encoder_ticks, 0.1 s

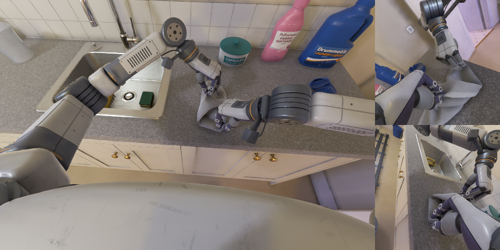R joints 77 59 -86 142 58 -60 38, 377 -101 49, 1 0 -100, 64 77 1, 3, tips 14 37 126, 24 55 126, 7 55 127, -9 41 58, -21 40 52. L joints 66 21 -60 88 99 -76 -46, 504 -46 83, -5 -17 -99, 25 95 -17, 0, tips 15 -38 126, 25 -51 126, 7 -52 126, -10 -43 56, -22 -42 51. Torso joints 695. Base. Head 5 59. Camera 118 5 480, 51 4 -86, 8 -100 0
2924,2716,1069,3659,2707,1364,2485,3,14,37,126,24,55,126,7,55,127,-9,41,58,-21,40,52,2797,2282,1370,3045,3177,1184,1521,0,15,-38,126,25,-51,126,7,-52,126,-10,-43,56,-22,-42,51,695,0,0,2048,2100,2723

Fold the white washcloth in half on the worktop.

2969,2735,1104,3660,2790,1344,2466,0,16,57,119,22,48,123,6,44,122,-10,42,57,-21,40,52,2804,2315,1374,3117,3143,1222,1638,0,17,-58,118,21,-40,122,5,-43,121,-10,-43,56,-21,-42,51,695,0,0,2048,2100,2723
